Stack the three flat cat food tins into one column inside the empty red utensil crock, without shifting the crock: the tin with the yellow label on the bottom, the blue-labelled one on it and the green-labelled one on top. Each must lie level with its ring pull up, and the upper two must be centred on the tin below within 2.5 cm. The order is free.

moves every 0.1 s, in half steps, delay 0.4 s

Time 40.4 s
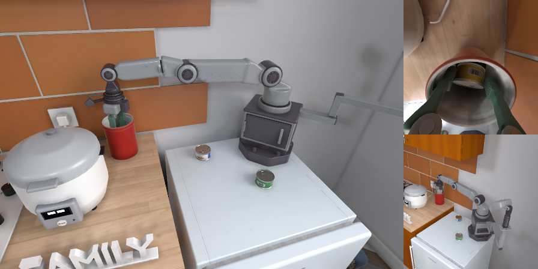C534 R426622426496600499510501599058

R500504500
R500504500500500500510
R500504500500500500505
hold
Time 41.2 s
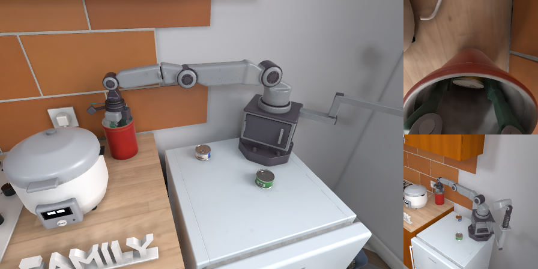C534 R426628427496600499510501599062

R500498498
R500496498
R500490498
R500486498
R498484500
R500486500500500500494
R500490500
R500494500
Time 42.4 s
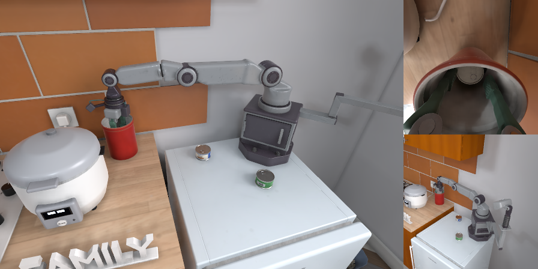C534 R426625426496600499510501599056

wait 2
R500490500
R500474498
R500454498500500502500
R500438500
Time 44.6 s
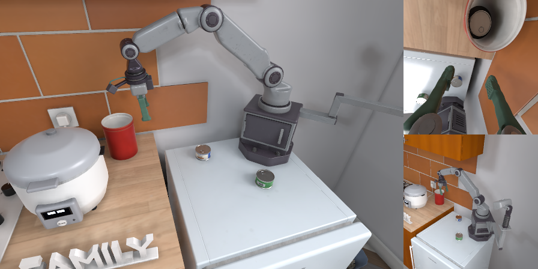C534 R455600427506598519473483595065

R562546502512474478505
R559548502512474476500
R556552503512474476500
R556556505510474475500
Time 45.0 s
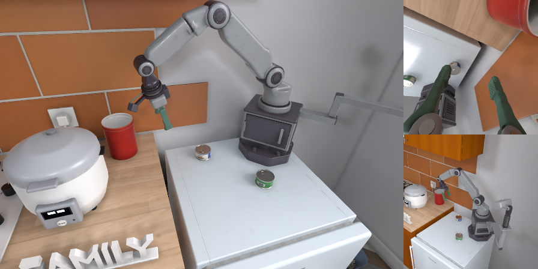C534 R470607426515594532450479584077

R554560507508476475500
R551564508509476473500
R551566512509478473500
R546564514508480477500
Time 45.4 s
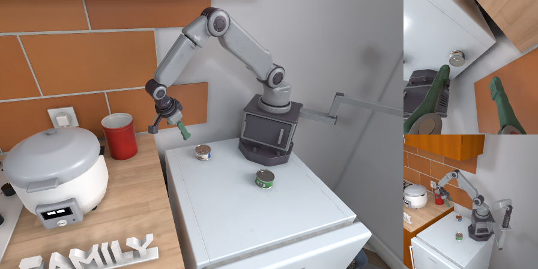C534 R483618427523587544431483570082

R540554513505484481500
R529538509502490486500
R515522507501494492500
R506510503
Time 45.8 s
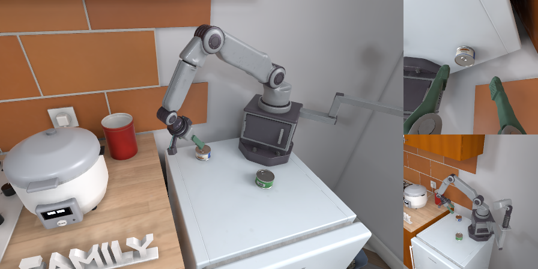C534 R495632430531578554417494556082

hold
hold
hold
hold
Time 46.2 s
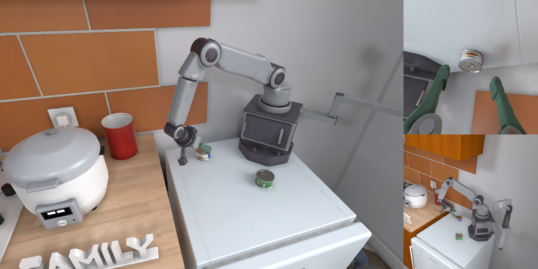C534 R500640432534574558413501550082

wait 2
R503510505500500500497
R507524509500500500492
R510536514
R510540514
R508536511500502500500
R505530507
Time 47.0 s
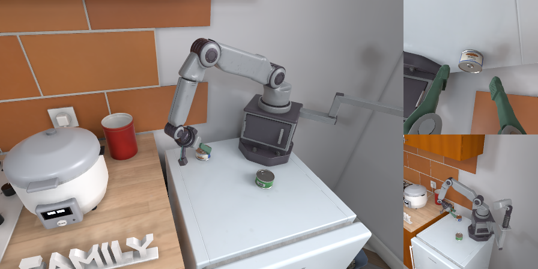C534 R501640432534574558413501550081

R503520505
R502512502
hold
hold
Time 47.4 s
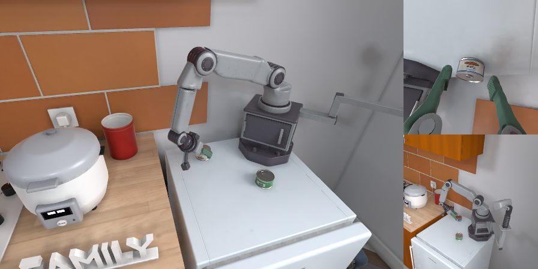C534 R503648435535574558414501550074

R500500500500500500474
hold
hold
hold
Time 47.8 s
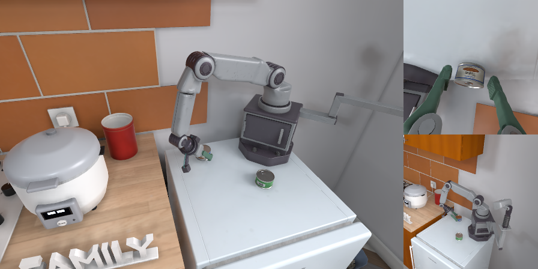C534 R503651435535574558414501551074

hold
hold
hold
hold
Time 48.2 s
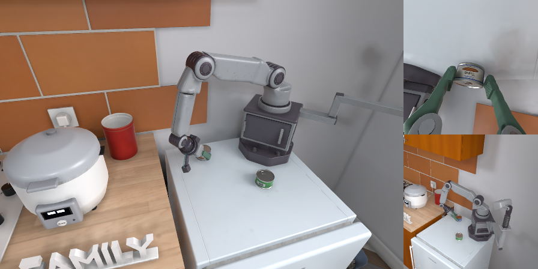C534 R503651435535574558414501551058

R500490500
R500478500500500502500
R498454500494502509500
R496432499489506516500
R490420498484508524500
R486418498482510525500
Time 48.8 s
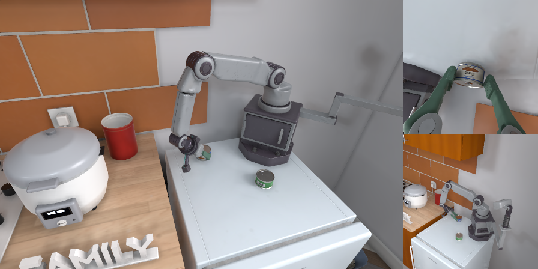C534 R503651435535574558414501551058

R482418497482512525500
R476418496481512527500
R468420497482514525500
R460422495482516523500
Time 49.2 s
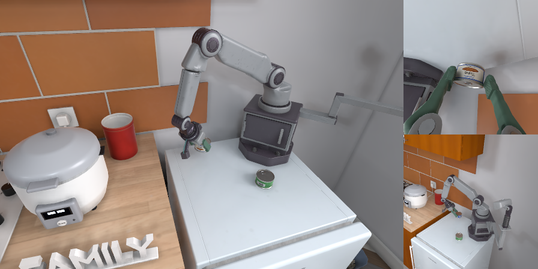C534 R502637435527582550416494554058

R452424494482516523500
R445424491480516525500
R437428492480518523500
R426432492480520521500
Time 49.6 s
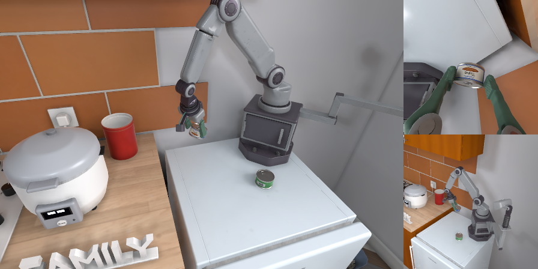C534 R496619434513593535424487563058

R418440491481520519500
R413450490481520517500
R407460489481520515500
R403468488484520514500
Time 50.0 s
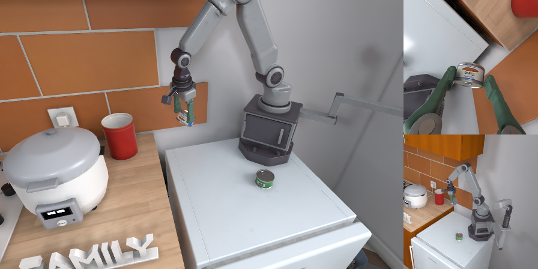C534 R484603432499598520435484575058

R401478488486520510500
R401488488487520508500
R409496489489518504500
R418502493492514501500
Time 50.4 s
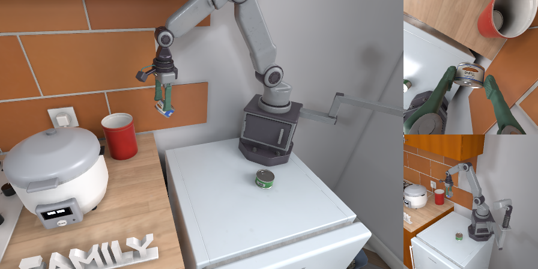C534 R465591430489599507450488586058

R430506493494512499500
R442508493498510500500
R454506494498508500500
R462506496498506498500
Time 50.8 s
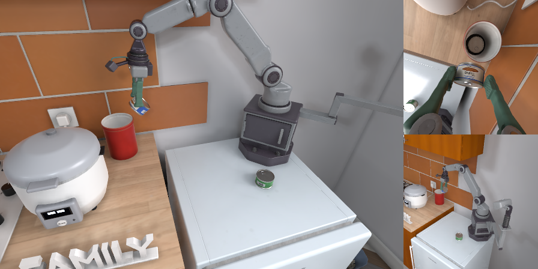C534 R444588428485599499464495593058

R470506497
R478504498500504500500
R486502500
R492502499
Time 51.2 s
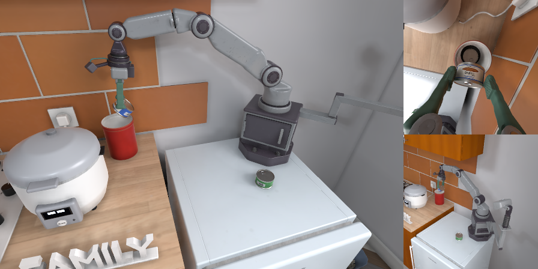C534 R431590426486599498471498596058

R496500499500500498500
hold
hold
R500500500500500500500
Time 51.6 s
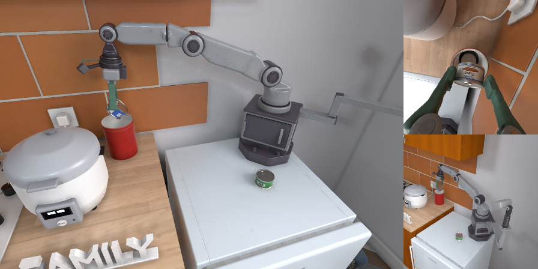C534 R426591426487599498474499597058

hold
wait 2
R500508500
R500518500500500498500
R500530500501500496500
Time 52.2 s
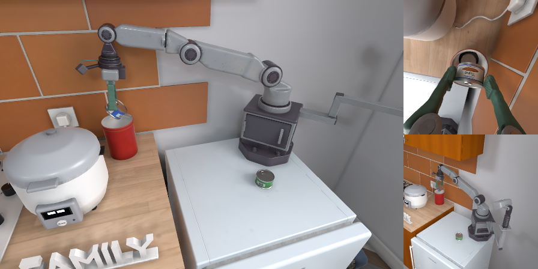C534 R425591426487599498474499597058

R498542500501500496500
R498548498501500496500
R500546498501500496500
R500540500501500496500
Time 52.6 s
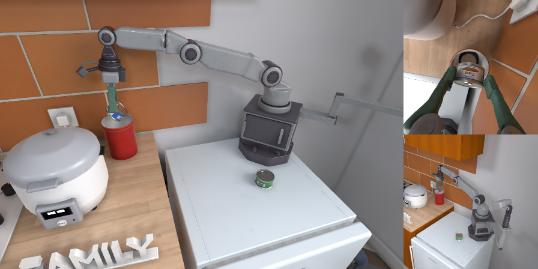C534 R425594426488599498474499597058

R500532500
R500524500500500498500
R500514500
hold
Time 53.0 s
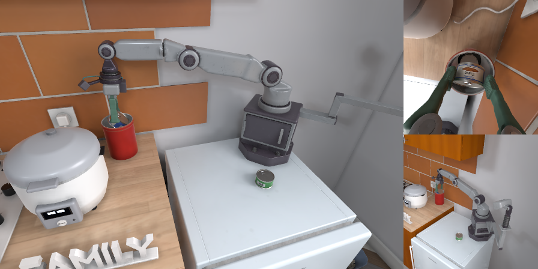C534 R425604426492600499474499597058

hold
R500500500
hold
hold
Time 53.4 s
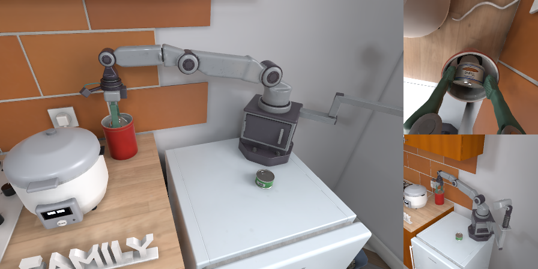C534 R425609426493600499474499597058

R500502500
R502504502500500498500
R502508502
R500508500
R500508500
R500508500
R500506500
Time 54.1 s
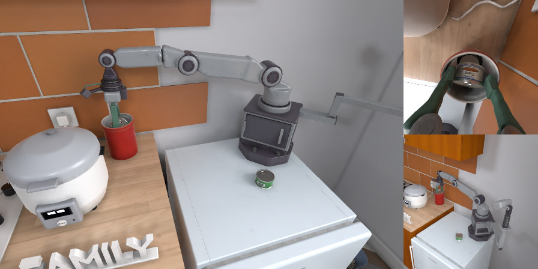C534 R425610426493600499474499597058

R500506500
R500508500
R500508500
R498508500500500498500
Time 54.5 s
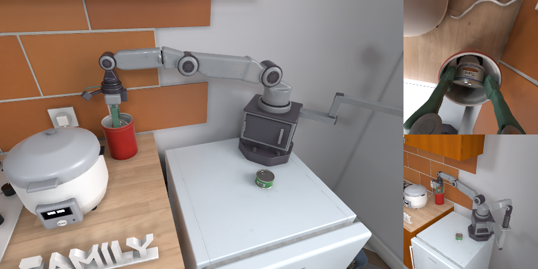C534 R425612426494600499474499597058

R500512500
R500512500
R500510500
R500510500
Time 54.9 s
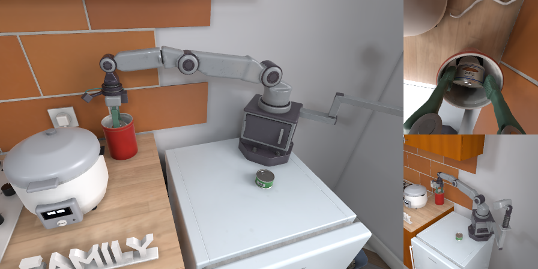C534 R425613426494600499474499597058

R500510500
R500510500
R500508500
R500506500
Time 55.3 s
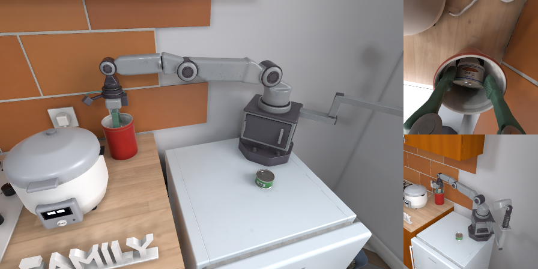C534 R425616426494600499474500597058

hold
R500502500500500500510
R500502500500500500505
hold
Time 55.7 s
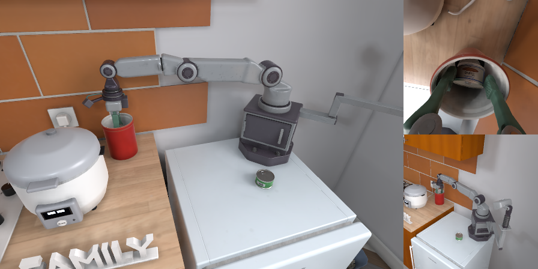C534 R425618426495600499474500597058

hold
hold
hold
R502500500
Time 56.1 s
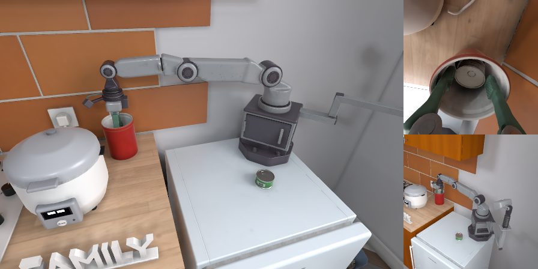C534 R425618426495600499474500597062

R502496500
R502492500
R500488500
R500486500
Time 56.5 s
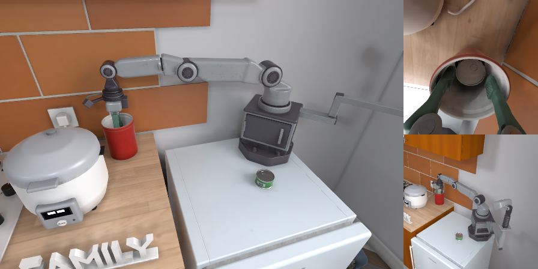C534 R425618426495600499474500597062

R500486500
R500488500500500500494
hold
R500498500
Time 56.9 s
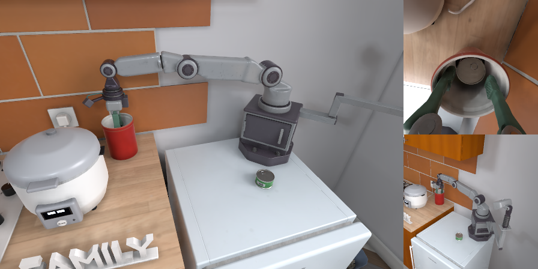C534 R426617426495600499474500596061

hold
hold
hold
hold
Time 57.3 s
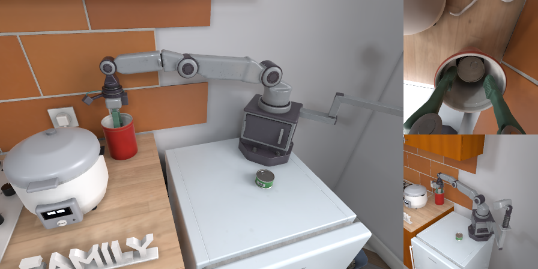C534 R426615426495600499474500596055

hold
R500492500500500500500
R500480500500500502500
R500456500499500504500
R500440500499500506500
R506448499
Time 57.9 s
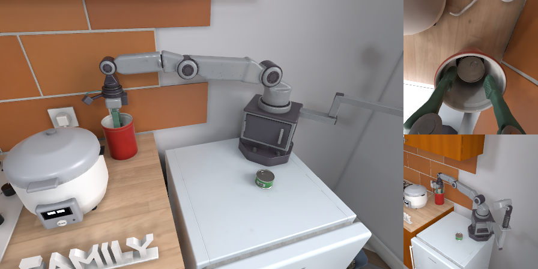C534 R426615426495600499474500597055

R514464498499502504500
R523472498499502504500
R529478497499502504500
R540482492497504504500
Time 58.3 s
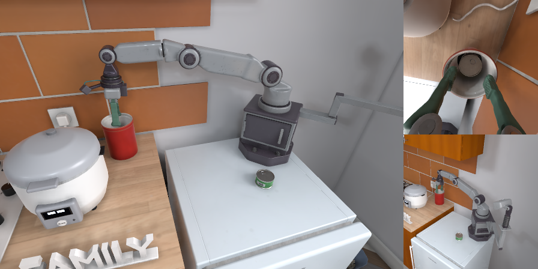C534 R426605426492600499474499597055

R550486490498504502500
R563490488498504502500
R575496488498506500500
R587502486496506497500
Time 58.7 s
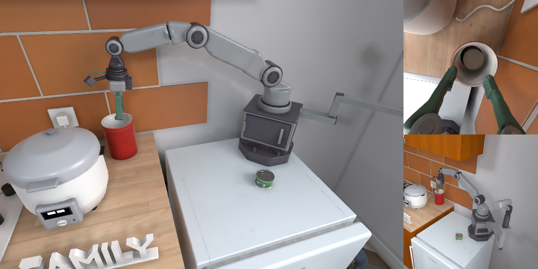C534 R431600425489599498475499597055

R598508482497508495505
R605512481497508491500
R607518481496508487507
R607522481494510485500
